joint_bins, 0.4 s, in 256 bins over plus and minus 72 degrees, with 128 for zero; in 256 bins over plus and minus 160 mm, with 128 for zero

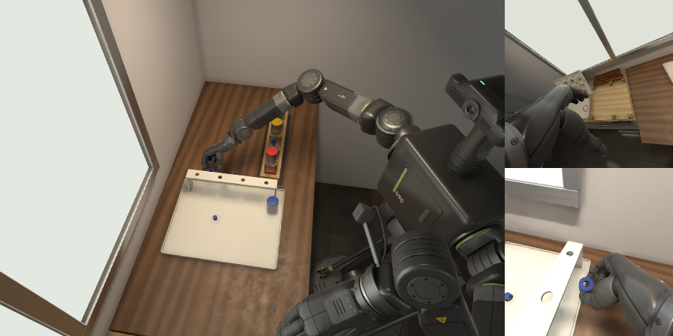R joints 73 69 -105 70 105 -12 32, 544 -502 67, 26 43 -87, 86 -51 1, 15, tips 15 27 124, 15 68 125, 6 45 63, -10 42 56, -22 42 51. L joints 109 39 -54 87 73 -113 40, 479 234 560, 0 0 -100, -100 0 0, 96, tips 15 12 123, 21 -106 124, 4 -106 125, -13 -107 122, -28 -104 102. Torso joints 351. Base. Camera 618 339 1154, -17 -59 -79, -96 28 0

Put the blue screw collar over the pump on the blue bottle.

132 149 134 150 130 118 116 1 128 128 128 128 128 128 128 128 128 128 128 128 128 128 128 128 128 128 128 128 128 128 255 128 128 128 128 128 128 128 128 128 128 128 128 128 128 128 128 128 128 128
